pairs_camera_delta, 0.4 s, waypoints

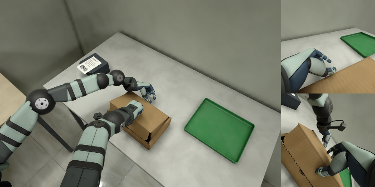R -25 85 721, 12 47 88, 48 -80 36, 39, tips 13 2 104, 12 70 106, 5 36 62, -8 34 55. L 52 28 841, 48 84 26, -65 53 -54, 8, tips 13 -25 105, 13 -56 106, 6 -37 62, -8 -34 55. Base. Camera 769, -1 -58 -81

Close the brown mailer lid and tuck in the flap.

R: position x=+4 y=+9 z=+17 rotation rx=+3.4 ry=+2.3 rz=-1.8 grip=-16 thumb thumb_x=-1 thumb_y=+11 thumb_z=+1 index index_x=+0 index_y=+0 index_z=+0 ring ring_x=+0 ring_y=+0 ring_z=+0 | L: position x=+1 y=+1 z=+1 rotation rx=+0.0 ry=+0.0 rz=+0.0 grip=+5 thumb thumb_x=-2 thumb_y=+5 thumb_z=+0 index index_x=+0 index_y=+0 index_z=+0 middle middle_x=+0 middle_y=+0 middle_z=+0 ring ring_x=+0 ring_y=+0 ring_z=-1
